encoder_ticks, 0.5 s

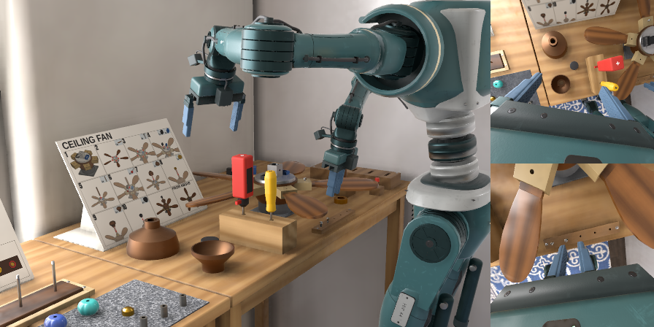R joints 75 26 -116 121 49 -75 107, 322 -81 881, 20 -3 -98, -2 -100 2, 22. L joints 101 74 -99 119 87 -71 20, 447 297 1102, 31 -15 -94, -42 -91 0, 110. Torso joints 503. Base. Camera -422 1430 1358, 55 -80 -23, -83 -56 -1
2903,2348,724,3420,2601,1199,3270,22,3202,2892,920,3396,3036,1239,2277,110,503,0,0,2048

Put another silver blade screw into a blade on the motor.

2867,2311,719,3355,2580,1235,3259,22,3202,2892,920,3397,3036,1239,2277,110,503,0,0,2048
